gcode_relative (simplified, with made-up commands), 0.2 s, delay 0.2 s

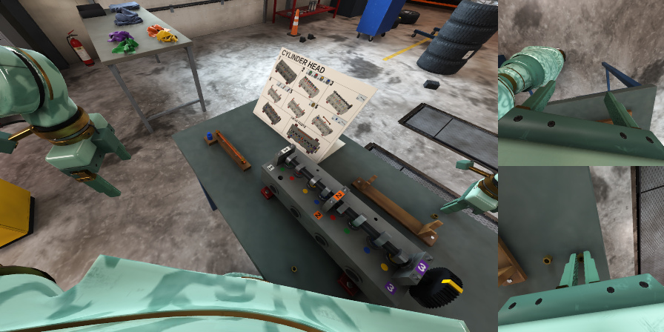R 438 -601 14, 1 1 -100, 67 -75 0, 12. L 301 337 216, 0 0 -100, 94 34 0, 92. Base. Camera 133 11 531, 59 9 -80, 15 -99 0

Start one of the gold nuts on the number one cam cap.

T1 G91 G1 X0.7 Y20.6 Z16.6 A0.0 B0.1 C2.5 S0.0
